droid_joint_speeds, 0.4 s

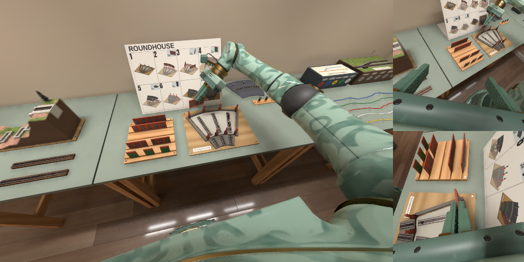R joints 77 28 -59 56 -107 106 -111, 591 -142 112, -13 68 -73, 98 20 0, 3. L joints 69 123 -44 132 -53 61 -54, 337 348 324, 54 -54 -64, -71 -70 -1, 110. Torso joints 327. Base. Camera 143 -19 476, 59 -16 -79, -25 -97 0

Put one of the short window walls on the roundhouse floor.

[-0.08, -0.01, -0.01, -0.04, 0.01, -0.07, -0.05, 1.00, 0.00, 0.00, 0.00, 0.00, 0.00, 0.00, 0.00, 0.00, 0.000, 0.000, 0.000, 0.000]
